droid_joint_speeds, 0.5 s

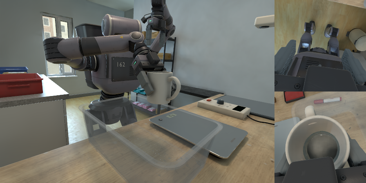R joints 101 38 -88 94 60 -77 64, 608 -203 201, 70 -6 -71, -9 -100 -1, 82. L joints 147 13 -102 79 144 -103 66, 338 49 372, 0 0 -100, 0 -100 0, 94. Torso joints 357. Camera 889 -540 292, -74 63 -23, 64 76 4

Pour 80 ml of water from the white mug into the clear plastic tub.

[0.00, -0.74, -0.04, -0.62, -0.06, -0.04, 0.12, 0.24, 0.00, 0.00, 0.00, -0.01, 0.00, -0.01, 0.00, 0.00, -0.002]
